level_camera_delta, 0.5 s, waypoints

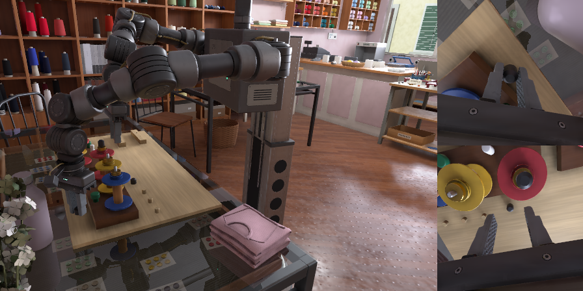R -336 354 963, -5 100 -3, -53 0 85, 41. L -375 485 723, 0 100 0, -94 0 35, 20. Base. Camera 548, 1 36 93, 100 -4 0

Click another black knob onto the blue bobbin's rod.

R542590508491459510500 L538392538501539500481 B500500500
